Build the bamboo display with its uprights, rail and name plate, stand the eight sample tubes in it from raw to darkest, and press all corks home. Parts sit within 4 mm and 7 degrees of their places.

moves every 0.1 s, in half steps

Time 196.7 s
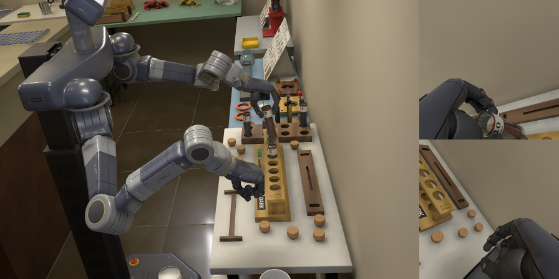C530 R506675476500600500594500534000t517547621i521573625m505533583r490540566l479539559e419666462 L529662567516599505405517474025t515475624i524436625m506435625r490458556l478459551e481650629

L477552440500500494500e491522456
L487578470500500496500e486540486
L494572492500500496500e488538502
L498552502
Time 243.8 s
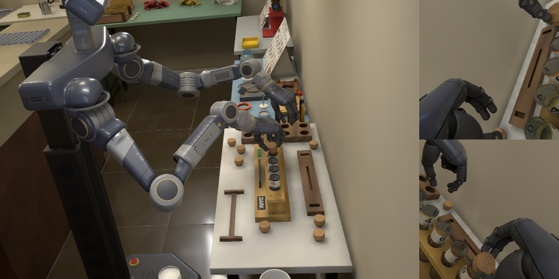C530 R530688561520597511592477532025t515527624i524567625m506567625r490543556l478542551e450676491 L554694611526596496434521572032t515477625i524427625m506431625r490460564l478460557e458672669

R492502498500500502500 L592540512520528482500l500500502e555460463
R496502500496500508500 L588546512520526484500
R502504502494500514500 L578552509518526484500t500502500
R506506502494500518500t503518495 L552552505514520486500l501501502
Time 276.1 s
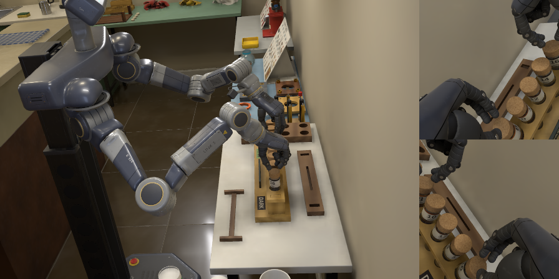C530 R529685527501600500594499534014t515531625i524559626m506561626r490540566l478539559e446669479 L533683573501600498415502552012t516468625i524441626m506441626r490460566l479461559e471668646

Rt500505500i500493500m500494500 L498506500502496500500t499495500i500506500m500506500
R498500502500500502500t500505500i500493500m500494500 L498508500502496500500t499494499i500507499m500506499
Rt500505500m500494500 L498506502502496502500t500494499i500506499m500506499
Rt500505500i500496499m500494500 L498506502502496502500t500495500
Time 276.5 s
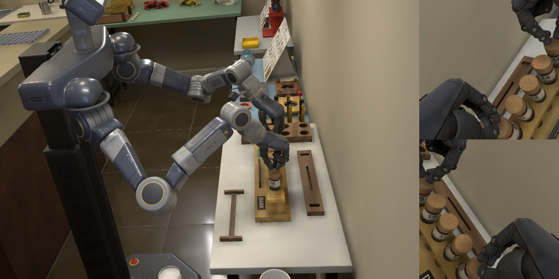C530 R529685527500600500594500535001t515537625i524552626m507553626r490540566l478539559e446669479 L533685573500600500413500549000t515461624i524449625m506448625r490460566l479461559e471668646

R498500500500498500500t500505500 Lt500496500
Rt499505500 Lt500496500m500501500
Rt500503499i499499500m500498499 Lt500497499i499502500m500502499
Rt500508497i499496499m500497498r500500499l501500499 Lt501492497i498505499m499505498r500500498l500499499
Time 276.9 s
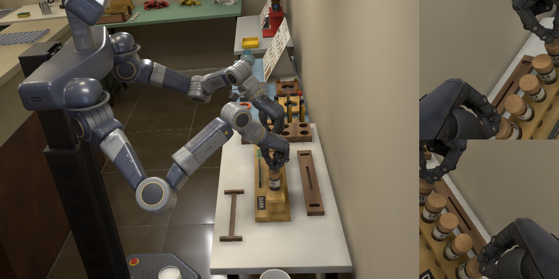C530 R529685527500600500594500535000t515540625i524551626m506550626r490540566l478539559e446669479 L533685573500600500413500549000t515459624i524449626m506449625r490460566l479461559e472668645

Rt501511496i498494498m499495497r500500497l501500497 Lt501492497r500500497l501500497
Rt500506498i499497498m499497498 Lt500497499i499502499m500502499l501500497
Rt500503499i499499499m500499499r500500497 Lr500500497l500500497
Rr500500497l500500498 L498498502r500500497
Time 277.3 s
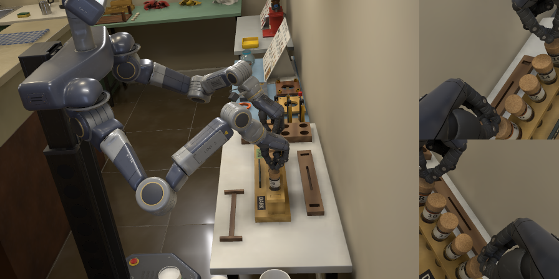C530 R529685527500600500594500535000t515541624i524550625m506550625r490540563l479539556e446669479 L533685573500600500413500549000t515459624i523450625m506450625r490460562l479461556e472668645

R498498502l500501498 Lr500499498l500499499
Rr500501498 Ll500499499
Lr500499499
hold
R498504502 L496504502
R498516502 L496514502
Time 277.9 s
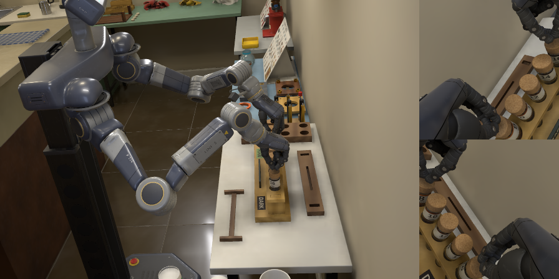C530 R529686527500600500594500535000t515541624i523550625m507550625r491541560l479540554e446669479 L532686573500600500413500549000t515459624i523450625m507450625r490459560l478460555e471669646

R496522500 L498522500e496506504
R498522500 L498524500
R498526500t501509497i499495498m499495498 L498526502t501494498i499503499m499503499
R500530500t502515494i498492497m499492496r499501499l500500499 L500530502t502488495i499506497m499506497
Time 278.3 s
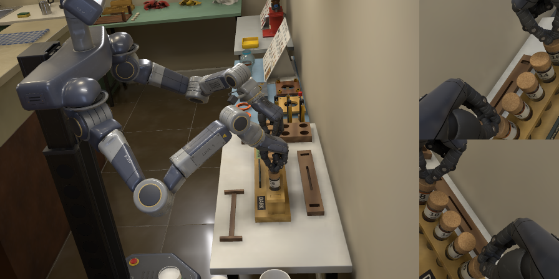C530 R528687527502600501594498535000t515541624i523550625m506550625r491541560l479540554e445671480 L532687573502600499413502549000t515459624i523450625m506450625r490459560l478460555e471670646

R502532500t502516494i498492497r499501498l500501498 L502532502t502483493i498508496m499508496r500499498l500499498
Rr500501497 Li498508497
R500518500l500501498 L502518500t502485494r500499497
R502494498r500501498 L504494500l500499498
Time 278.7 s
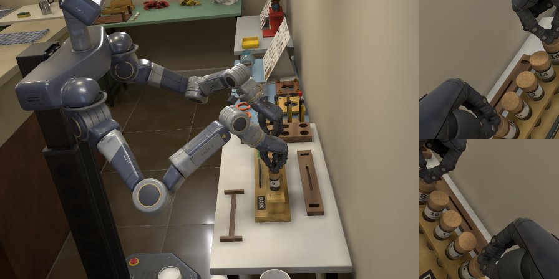C530 R528688527502600501594498535000t515543623i524549625m507549625r490542558l478541552e445671480 L532688573501600499413501549000t515457623i523451625m506451624r490458558l478459553e471670646

R504482522 L504482524
R503482568r499501498l500500499e536480521 L503482568r499499498
R497494578 L497494578
R495508544 L495510544
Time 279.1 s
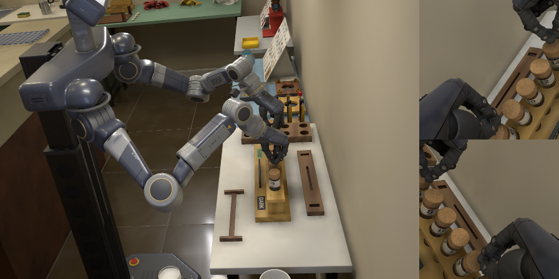C530 R530686538500600500594500535000t515543623i524549625m507549625r490543556l478542551e451668483 L533686584500600500413500549000t515457623i523451625m506451624r490457556l478458551e468671652

R496520510 L498520510
R500522496 L500522494
R500524494 L500524496
R500530496 L500530498
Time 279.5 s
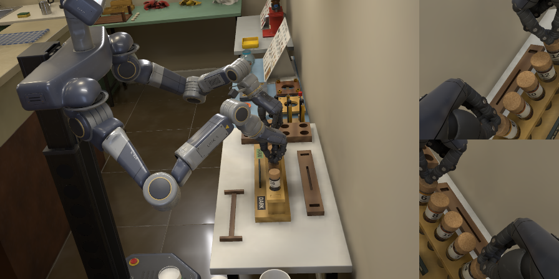C530 R529688539502600501593498535000t515543623i524549625m507549624r490543556l478542551e450670484 L533687585502600499413502549000t514457623i523452625m506451624r490457556l478458551e467672653

R502532496 L500532500
R502530496
R502518496 L502518498
R502494494 L502494498e510486502
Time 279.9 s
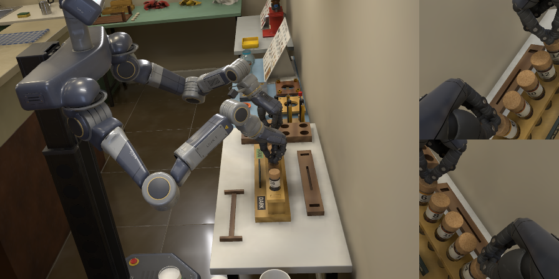C530 R529688540502600501594498535000t515543623i524549625m507549624r490543556l478542551e450670484 L533688585501600499413502549000t514457623i523452625m506451624r490457556l478458551e467672653

R502482520 L502482522e504486516
R503482568 L501482566e483498538
R497494576 L495494574
R493510542 L493510542
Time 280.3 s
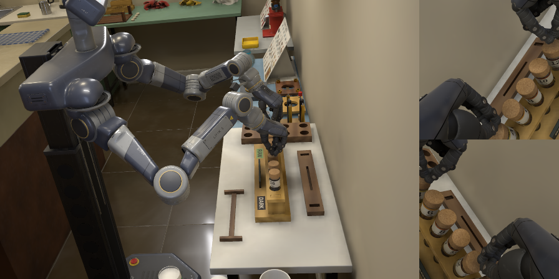C530 R530686549500600500594500535000t515543624i524549625m507549625r490543556l478542551e456667489 L534686595500600500413500549000t515457623i523451625m506451624r490457556l478458551e465672659

R496520510 L496520508
R500522496 L500522494
R500524494 L500524496
R502530496 L500530500
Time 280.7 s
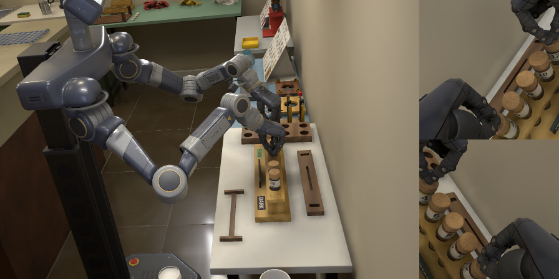C530 R530688551502600501593498535000t515543624i524549625m507549624r490543556l478542551e455668490 L533687596502600499413502549000t514457623i523452625m506451624r490457556l478458551e463673659

R502530496 L502532500
R502530496
R502518494 L502518496
R502494494e508486496 L502494496
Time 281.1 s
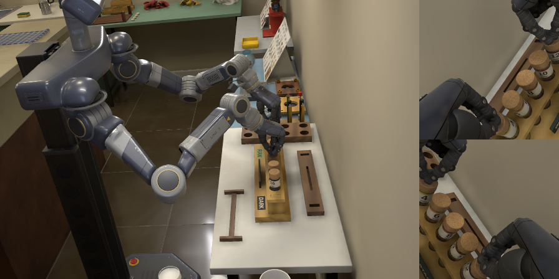C530 R530688551502600501594498535000t515543623i524549625m507549624r490543556l478542551e455669490 L533688597501600499413501549000t514457623i523452625m506451624r490457556l478458551e463674659

R506482520e522478508 L504482522
R507482564e535478535 L505482566
R499494574 L499494574
R495510540 L495510542
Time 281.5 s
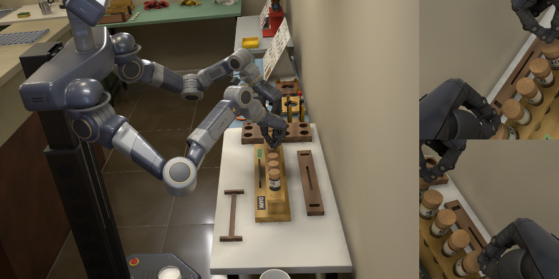C530 R532686561500600500594500535000t515543623i524549625m507549624r490543556l478542551e461665495 L535686607500600500413500549000t515457623i523451625m506451624r490457556l478458551e461673664

R498520508 L498520508
R500522494 L500524494
R498524494 L500524494
R500530496 L500530498
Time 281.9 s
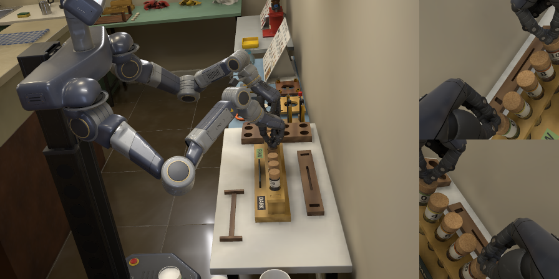C530 R531688562502600501593498535000t515543624i524549625m507549624r490543556l478542551e460666496 L534687608502600499413502549000t514457623i523452625m506451624r490457556l478458551e459675664

R502530496 L500532500
R502530496
R502518496 L502518496
R502494496 L502494496e510486504
